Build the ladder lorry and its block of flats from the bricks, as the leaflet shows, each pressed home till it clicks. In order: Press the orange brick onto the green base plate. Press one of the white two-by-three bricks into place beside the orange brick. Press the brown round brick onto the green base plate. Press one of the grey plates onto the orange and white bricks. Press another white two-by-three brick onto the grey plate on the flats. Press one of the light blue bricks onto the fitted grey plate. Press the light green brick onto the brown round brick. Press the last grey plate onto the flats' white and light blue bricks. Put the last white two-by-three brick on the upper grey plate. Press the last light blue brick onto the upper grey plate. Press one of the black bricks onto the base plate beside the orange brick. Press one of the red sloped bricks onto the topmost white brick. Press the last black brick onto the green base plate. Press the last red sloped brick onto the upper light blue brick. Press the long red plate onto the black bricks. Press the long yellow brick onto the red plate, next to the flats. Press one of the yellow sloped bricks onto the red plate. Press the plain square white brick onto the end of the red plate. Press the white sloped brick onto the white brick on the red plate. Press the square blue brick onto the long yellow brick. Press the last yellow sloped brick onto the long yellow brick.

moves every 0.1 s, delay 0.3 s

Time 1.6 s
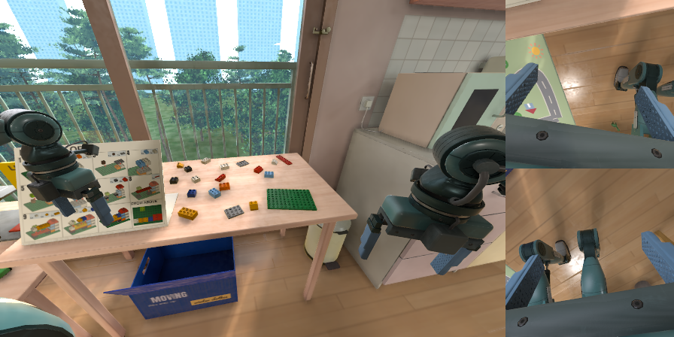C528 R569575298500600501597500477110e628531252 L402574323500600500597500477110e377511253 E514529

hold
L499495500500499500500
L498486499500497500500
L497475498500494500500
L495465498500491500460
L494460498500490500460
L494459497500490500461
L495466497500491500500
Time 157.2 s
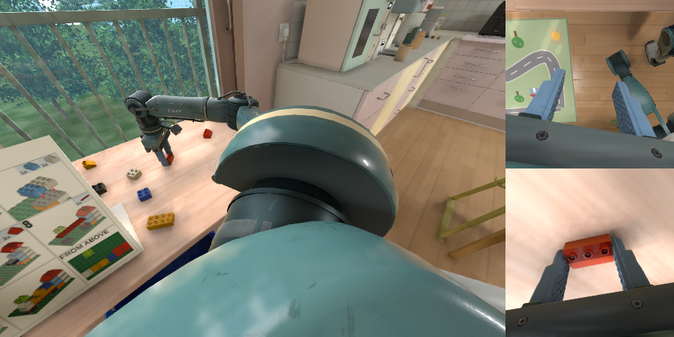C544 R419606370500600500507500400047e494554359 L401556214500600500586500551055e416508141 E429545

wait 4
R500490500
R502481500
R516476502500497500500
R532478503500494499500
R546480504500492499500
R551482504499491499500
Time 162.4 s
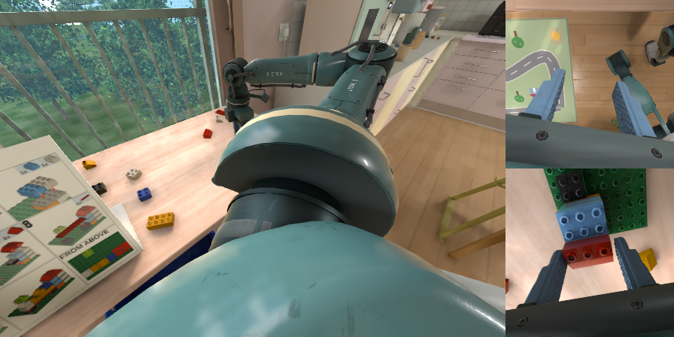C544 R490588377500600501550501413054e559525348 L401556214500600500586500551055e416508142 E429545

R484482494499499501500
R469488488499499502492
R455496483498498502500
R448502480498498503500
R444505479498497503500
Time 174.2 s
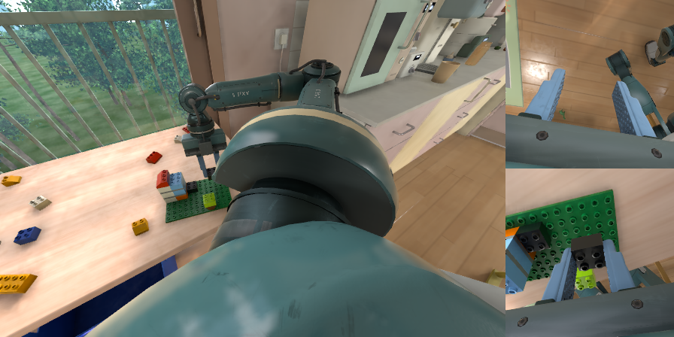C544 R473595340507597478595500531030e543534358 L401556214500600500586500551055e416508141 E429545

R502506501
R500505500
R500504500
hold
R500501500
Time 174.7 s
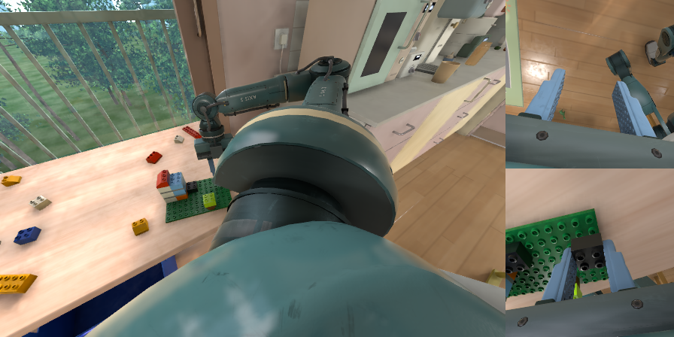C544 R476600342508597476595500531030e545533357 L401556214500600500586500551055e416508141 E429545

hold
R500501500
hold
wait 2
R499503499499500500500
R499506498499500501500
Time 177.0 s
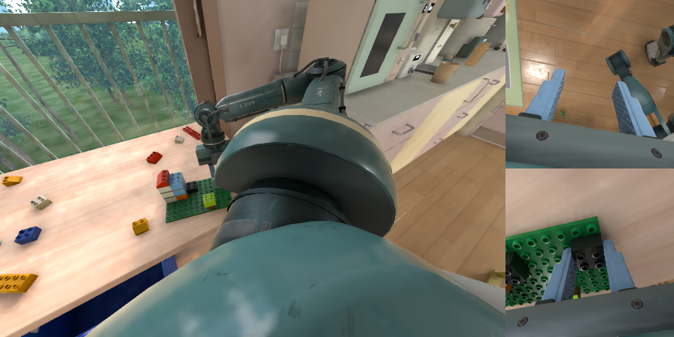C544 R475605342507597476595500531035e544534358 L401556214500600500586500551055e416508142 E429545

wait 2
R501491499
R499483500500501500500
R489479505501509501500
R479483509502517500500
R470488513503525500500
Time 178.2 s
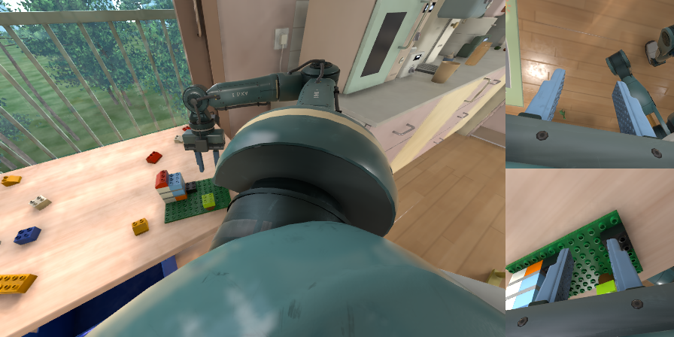C544 R462596347498598480600500492048e537537360 L401556214500600500586500551055e416508142 E429545

R462498517504533498500e467510505
R462499517504533497500e464507504
R462499517504533497500e462506502
R462499517503533497500e461507500
R462500517503533497500e459508497
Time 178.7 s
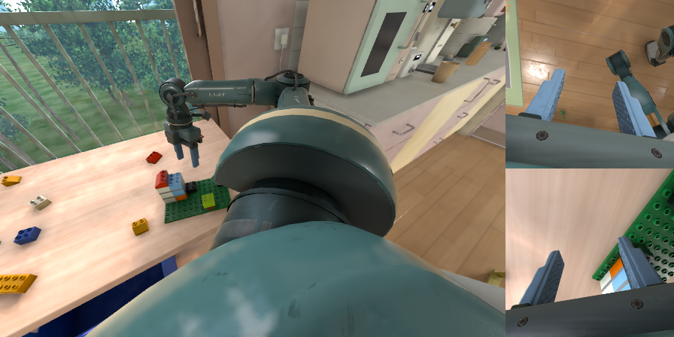C544 R442594356492599489578500437062e520543363 L401556214500600500586500551055e416508141 E429545

R463501517503533497500
R463501516502533497500
R463502516501533496500
R466503515501529497500
R471505514501526497500
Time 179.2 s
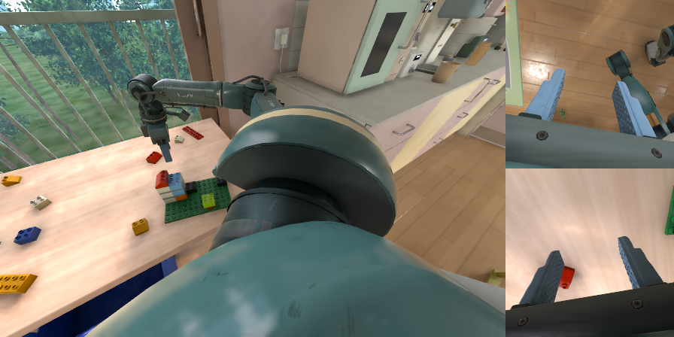C544 R424594364494600497535500406062e503546362 L401556214500600500586500551055e416508141 E429545

R477506511501520498500
R484507507501514499500
R491506505500508500500
R496505503500504500500
R498503501
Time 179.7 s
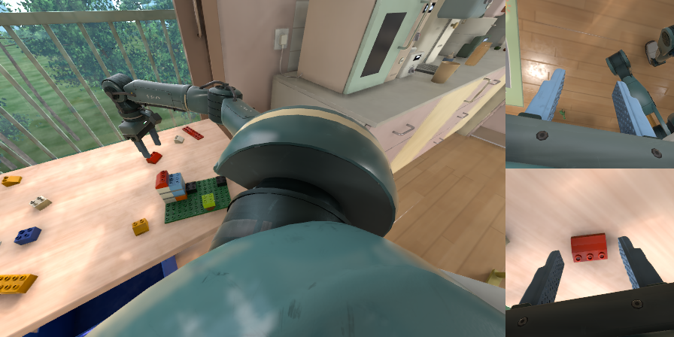C544 R407596371500600500484500401062e480547354 L401556214500600500586500551055e416508141 E429545

hold
hold
hold
R500504500
R500509499
R500514499
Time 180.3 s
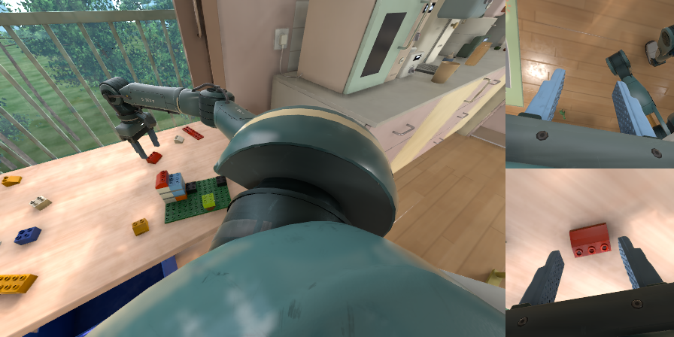C544 R405598372500600500479500402062e478547353 L401556214500600500586500551055e416508141 E429545

R501515499
R500514500
R500511500
R500508500
R500505500
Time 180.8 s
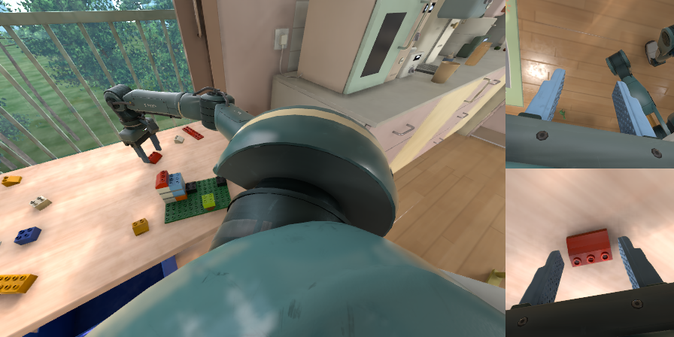C544 R406604372500600500479500402062e478550353 L401556214500600500586500551055e416508141 E429545

R500502500
hold
R500500500500500500460
R500500500500500500460
R500500500500500500460
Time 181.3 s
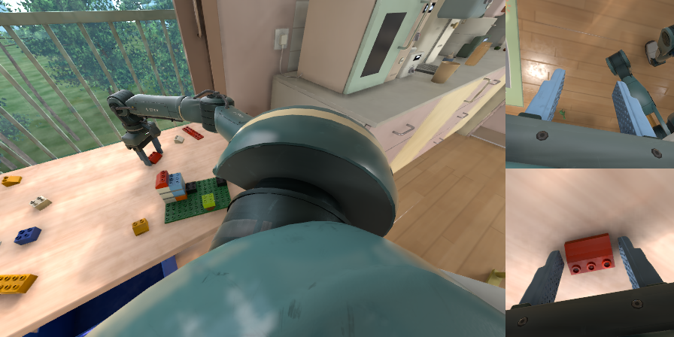C544 R405607372500600500479500402062e478551353 L401556214500600500586500551055e416508141 E429545

R500500500500500500460
R500500500500500500490
R500500500500500500490
R500500500500500500490
hold
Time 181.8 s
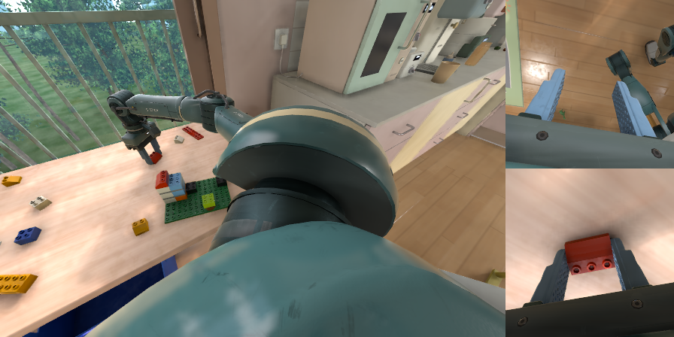C544 R406607372500600500479500402046e478551353 L401556214500600500586500551055e416508141 E429545

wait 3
R500491500
R501482499
R508476491500497500500
R517476482500493500500
R525475474500490500500
R530475469499489499500
R532476466499488499500
R532478466499488499500
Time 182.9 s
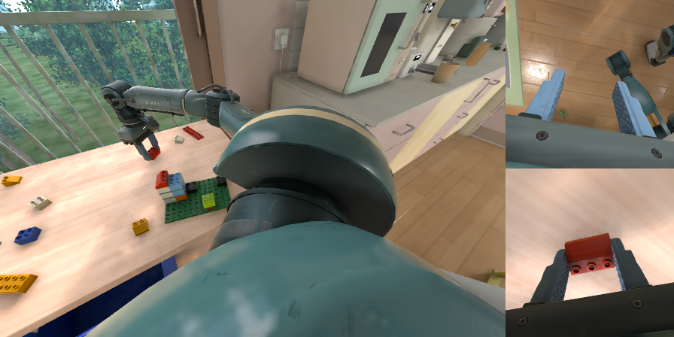C544 R409598368500600501483500401046e483548356 L401556214500600500586500551055e416508141 E429545

R533478465499488500500
R533478465499487500500
R534480464499487499500
R533483465499487499500
R532489467499488499500
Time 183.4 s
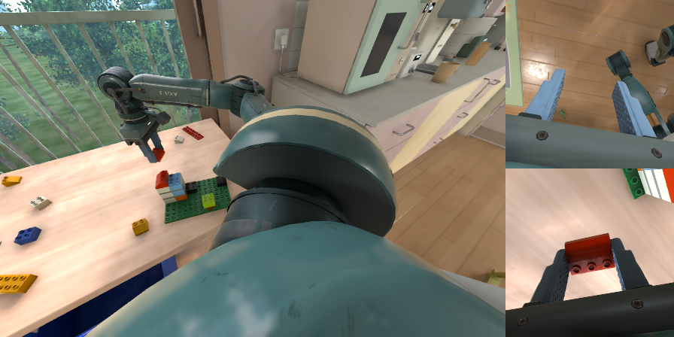C544 R425586352500600501504501400046e499545361 L401556214500600500586500551055e416508141 E429545

R529495470499489500500
R522504476499492500500
R514511484499494499500
R507512492
R503510497
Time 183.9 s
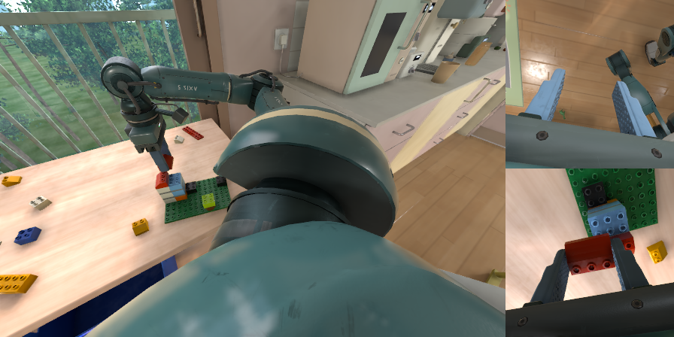C544 R442579335499600501526501403046e509542363 L401556214500600500586500551055e416508141 E429545

R501507499
R500506500
R500504500
R500503500
hold
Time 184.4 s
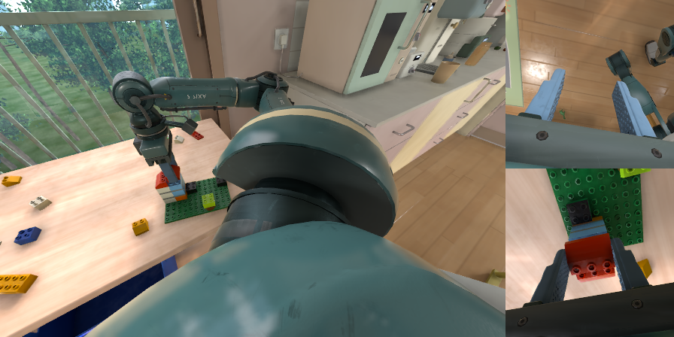C544 R446584330500600500531500405046e512543363 L401556214500600500586500551055e416508141 E429545

hold
hold
R498501500501500502500
R496502500
R497503499
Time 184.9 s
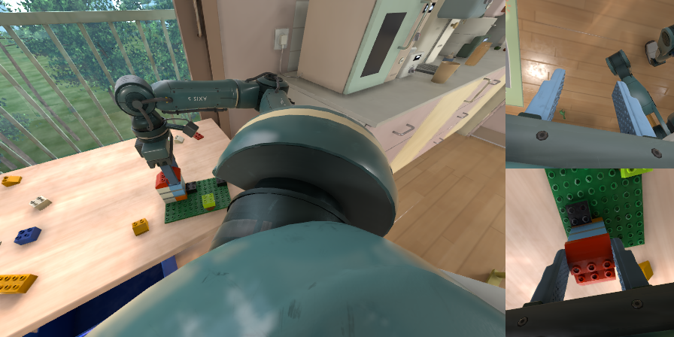C544 R446585330500600500531500405046e512543363 L401556214500600500586500551055e416508141 E429545

R498504499500500501500
R500504500
R500504500
R500506500
R500510500
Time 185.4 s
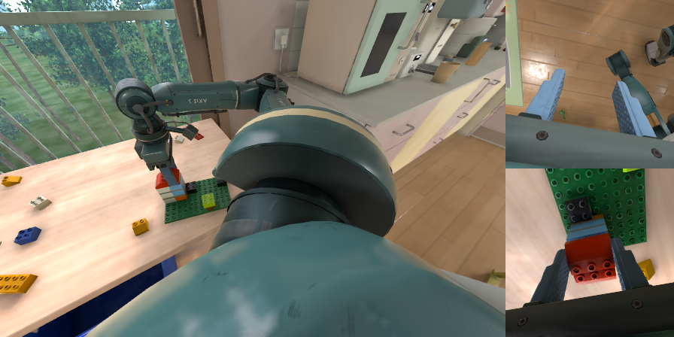C544 R445587330498600501531501405046e512544363 L401556214500600500586500551055e416508141 E429545

R500513500
R500515500
hold
hold
hold
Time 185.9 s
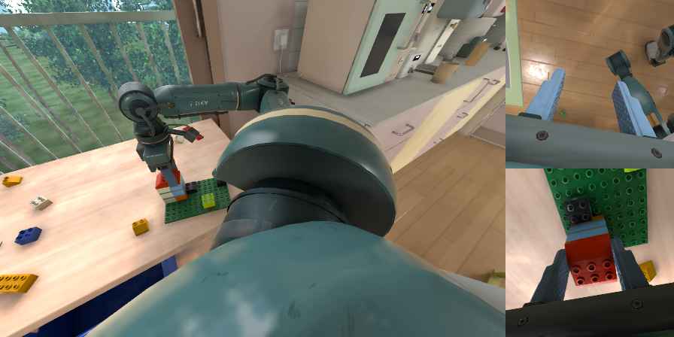C544 R445588331498600501531501405046e512544364 L401556214500600500586500551055e416508142 E429545

hold
R500508500
R500502500500500501510e501495500
R500500500500500501508e501495500
hold
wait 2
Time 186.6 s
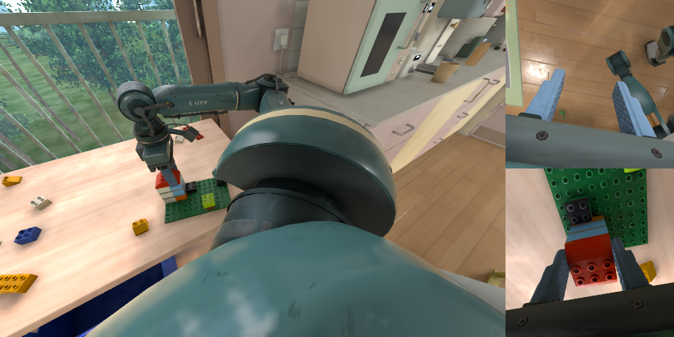C544 R445588330498600501531501405051e512544363 L401556214500600500586500551055e416508141 E429545

hold
R500491500
R499482503500501500500
R497481515500505501500
R495487530500510501492
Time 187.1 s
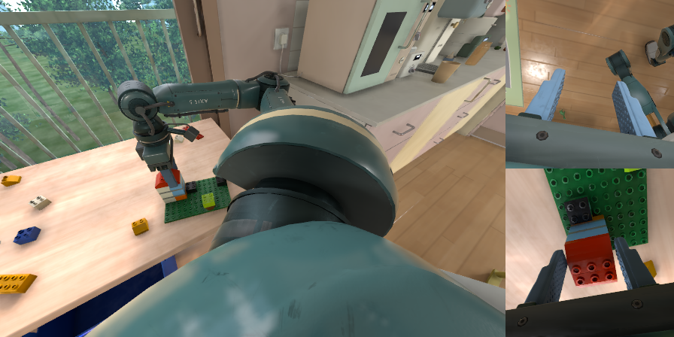C544 R445586330498600501531502405054e513542363 L401556214500600500586500551055e416508141 E429545

R493495545499515502500
R491500553499518503500
R491504556500519503500
R491505557501519503500
R491505557501519503500
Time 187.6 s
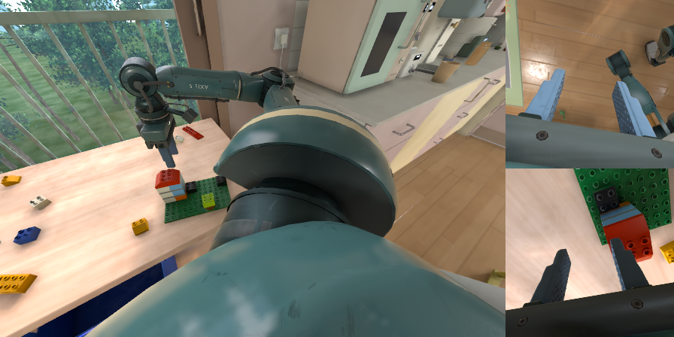C544 R443580344495600500515501401046e515541363 L401556214500600500586500551055e416508142 E429545

R491506557501519503500
R490507556501519503500
R490507556501519503500
R490508557501519503500
R490510556502518503500
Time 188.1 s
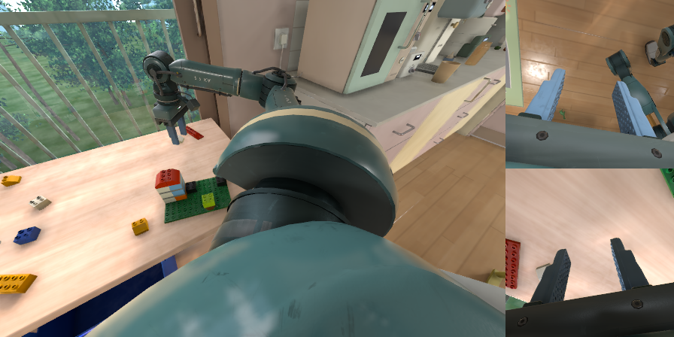C544 R437583376491600503477500403046e515542363 L401556214500600500586500551055e416508141 E429545

R490512556502518503500
R490514555502518503500
R491517548503516502500
R493519539503514501500
R495519527502509501500
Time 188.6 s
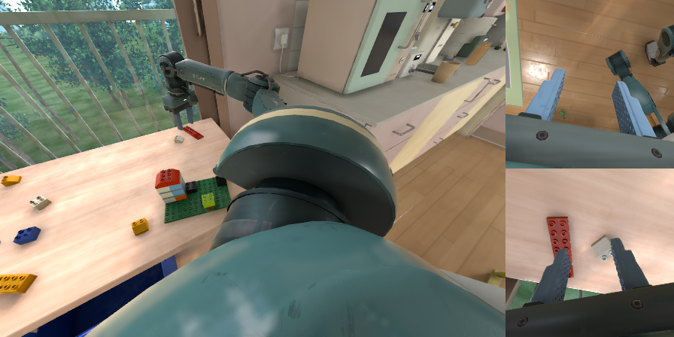C544 R433588402488599507449499414046e506543363 L401556214500600500586500551055e416508141 E429545

R496518517501505501500
R497513508501502501500
R498508503
R499504500501501500500
hold
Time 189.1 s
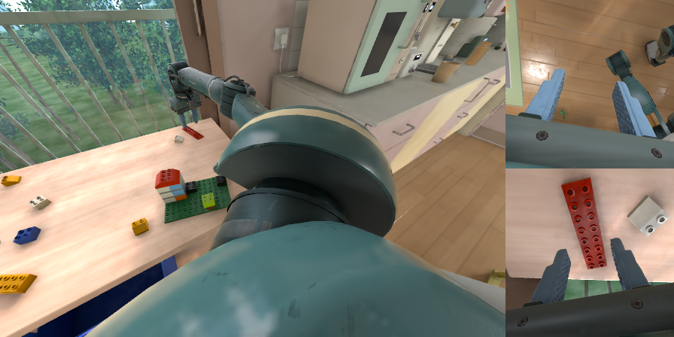C544 R430598418487599511434500424046e490546359 L401556214500600500586500551055e416508141 E429545

R500500500
hold
R500500500
R500504500
R499509499
R499513499
R499515499
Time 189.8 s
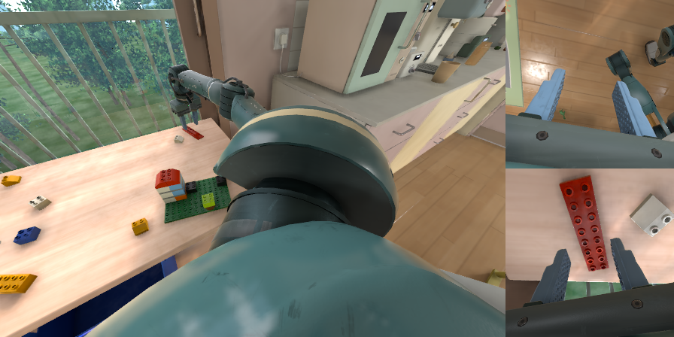C544 R430599418487598512434500425046e490546359 L401556214500600500586500551055e416508142 E429545

R500514500
R500511500
R501507500
R500505500
hold
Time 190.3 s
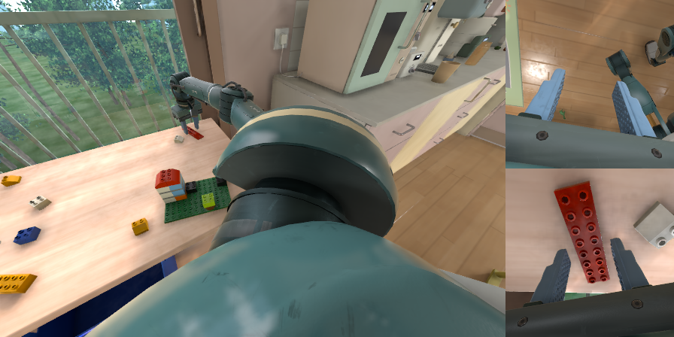C544 R430605418487598512434500425046e490549358 L401556214500600500586500551055e416508141 E429545

hold
R500500500
R500500500500499500460
R500500500500500500460
R500500500500500500460
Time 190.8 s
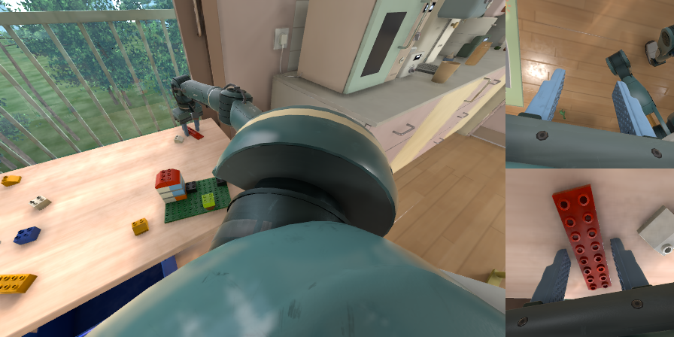C544 R430607418487599512434500425046e489549358 L401556214500600500586500551055e416508142 E429545

hold
hold
hold
hold
hold
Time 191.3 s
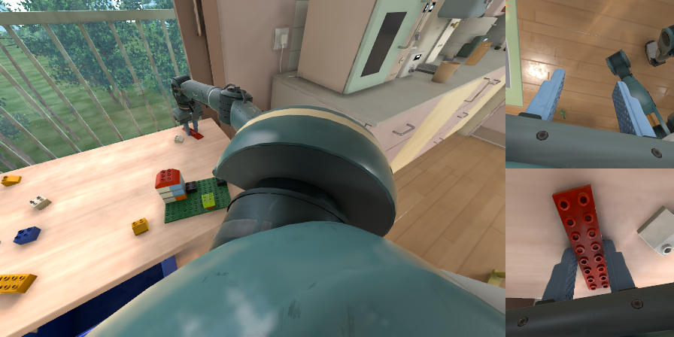C544 R430607418487599511434500425030e489549358 L401556214500600500586500551055e416508141 E429545

R500491500
R500481500
R501468500
R502462498500499500500
R510463488500495500500
R520468477500490500500
R529478469499486500500e557491510
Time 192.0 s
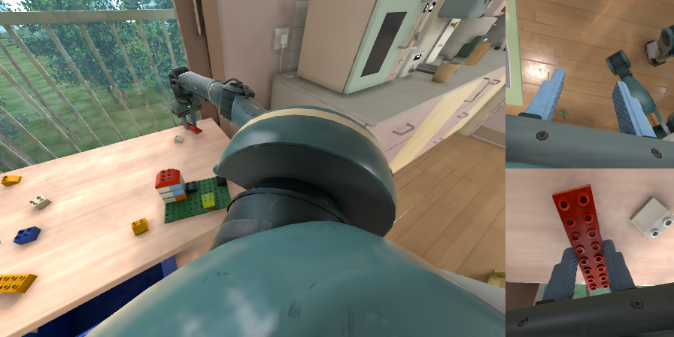C544 R430596418487598512435500424030e491545359 L401556214500600500586500551055e416508141 E429545

R534488462498484500500
R537496457498482500500
R537499455499481500500
R534500453499481500500
R529501451499481499500
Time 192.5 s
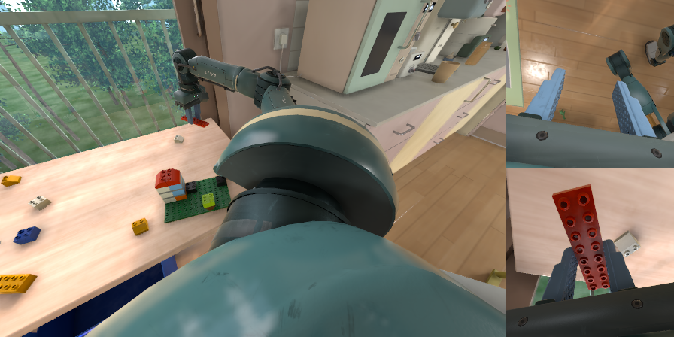C544 R444585402484598509454501411030e520541363 L401556214500600500586500551055e416508141 E429545

R525501449498481499500
R521501447498480500500
R515501446499480500500
R510501444499481500500
R506502443499482500500
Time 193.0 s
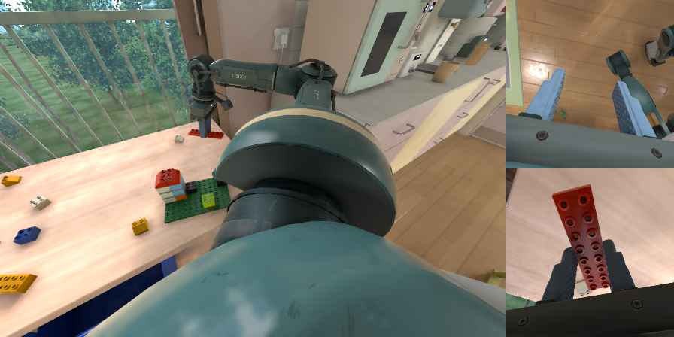C544 R459585377483598503487501401030e542535359 L401556214500600500586500551055e416508141 E429545

R505504444499482500500
R504509448499483500500
R503515456499485500500
R502520468499489500500
R501521480499494500500
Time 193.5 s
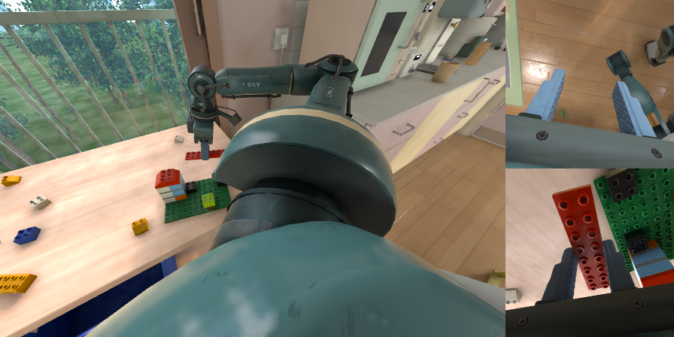C544 R463587348483598497519501402030e548532356 L401556214500600500586500551055e416508142 E429545

R500517491499497500500
R500512496
R500508500
R500506500
hold
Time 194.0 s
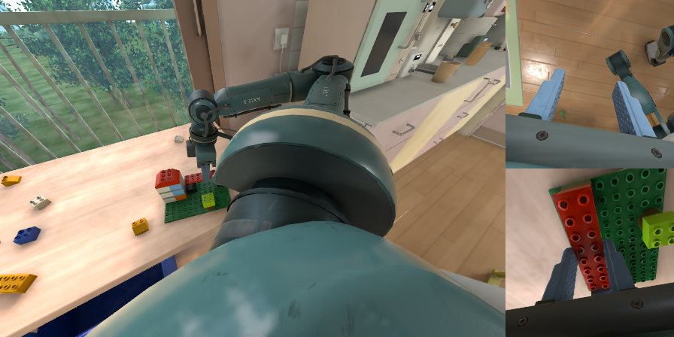C544 R464596338484598494531499405030e546533357 L401556214500600500586500551055e416508141 E429545

R500502500
hold
R500501500
hold
hold
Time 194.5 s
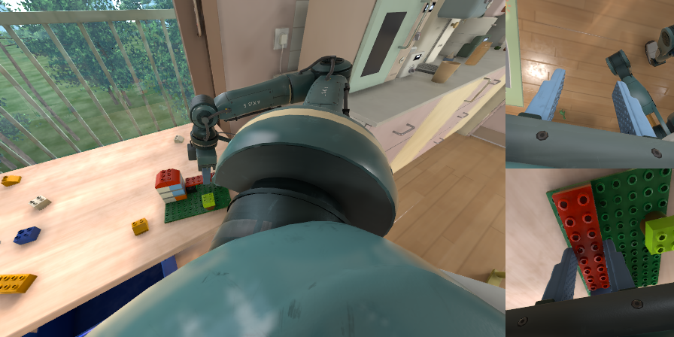C544 R464598338484598494530499405030e546533357 L401556214500600500586500551055e416508141 E429545

R498502499501500500500
R496503498502500500500
R496504498
R498503499
R500503500
R500504500
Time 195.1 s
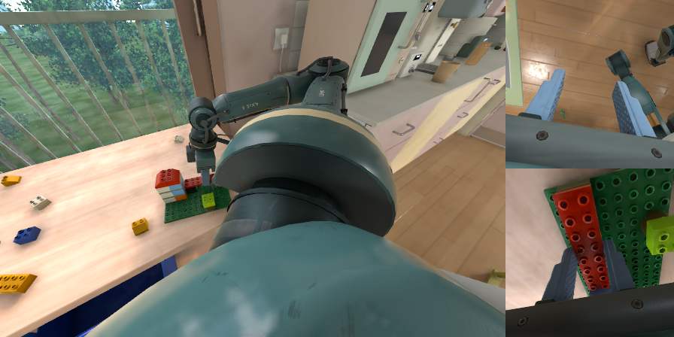C544 R463599338483599496530501405030e545533357 L401556214500600500586500551055e416508141 E429545

R500508500
R500512500
R501516500
R501518500
R501519500
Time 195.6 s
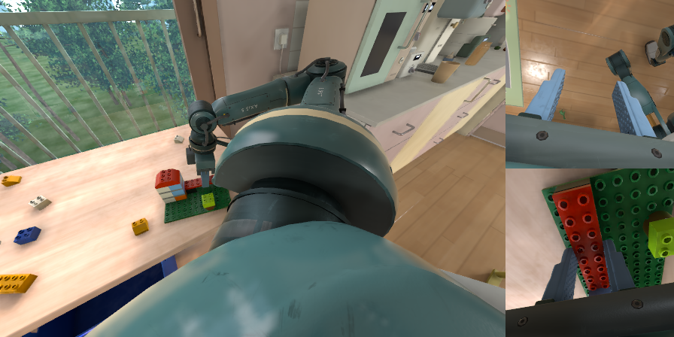C544 R462601338483598496530502405030e544534358 L401556214500600500586500551055e416508142 E429545

hold
hold
hold
R501510500500500499500
R501503500500500500510
R500502500500500500508
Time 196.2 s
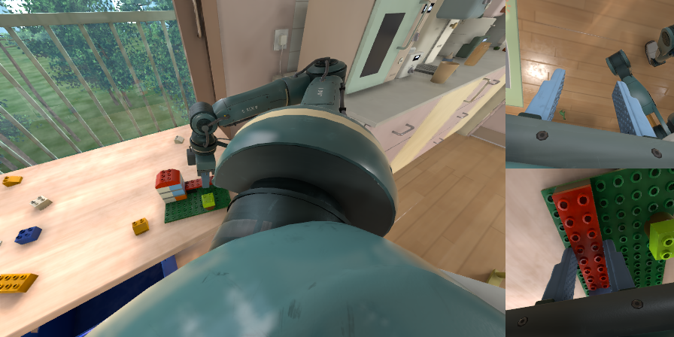C544 R462601339482598496530502405030e543534359 L401556214500600500586500551055e416508142 E429545

R499499500
hold
hold
hold
R500491500
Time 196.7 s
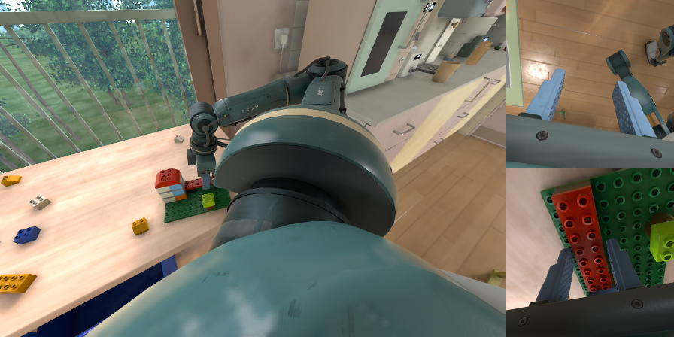C544 R463601338483598496530502405038e544534358 L401556214500600500586500551055e416508142 E429545

R500480500
R500468500
R498461498500500500508
R488459491499501501500
R476464482499502502500
R464478474499503503500
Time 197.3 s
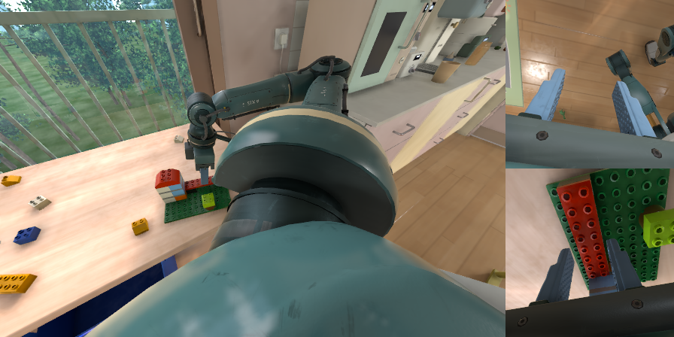C544 R463592338482598497530502405038e545533357 L401556214500600500586500551055e416508141 E429545

R457490468499503504500e444515514 Le500500499
R454499466498504505500
R454502465499504505500
R455506465498504505500
R455506466499503505500
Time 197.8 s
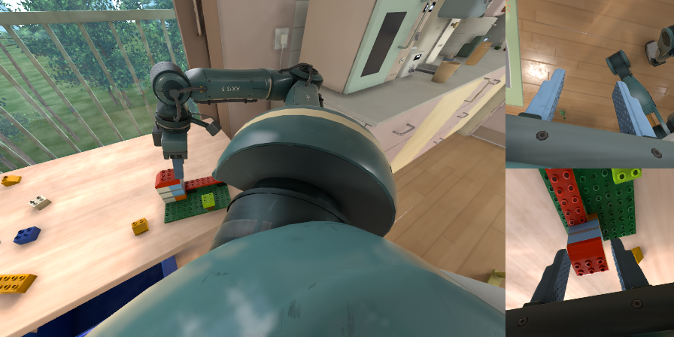C544 R447579326477597496526502404046e522540363 L401556214500600500586500551055e416508141 E429545

R455507466499503505500
R455508466499504505500
R455509466499504505500
R455510466499504505500
R456510466499503505500
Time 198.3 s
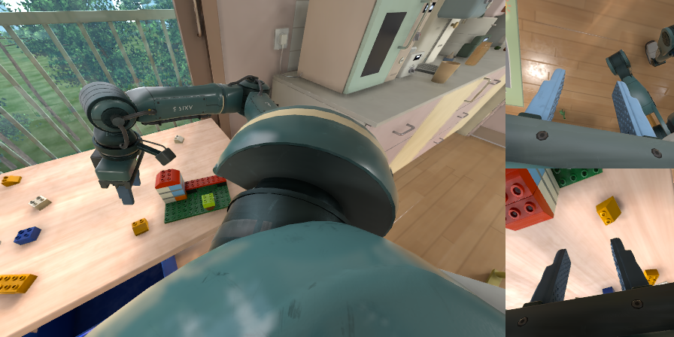C544 R423582308469595495519501402046e492547359 L401556214500600500586500551055e416508141 E429545

R456510467499503506500
R455511467499504506500e461507472
R456511468499504505500e463505470
R456512468500503505500e466504469
R457513469500503506500e469508466
